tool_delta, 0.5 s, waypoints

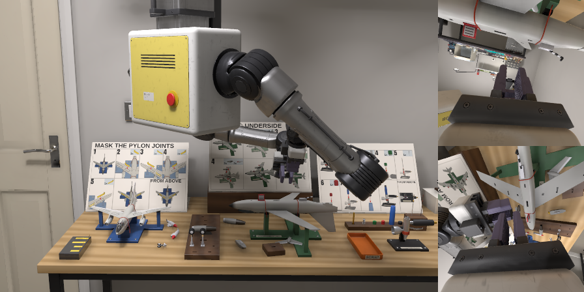R 254 380 1431, -4 90 43, -9 43 -90, 12. L 242 432 1471, -9 55 -83, 100 7 -6, 19. Base. Camera 643, 0 21 98, 100 0 0

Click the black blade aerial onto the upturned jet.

R499500528501504500500 L500500500500500500481 B500500500
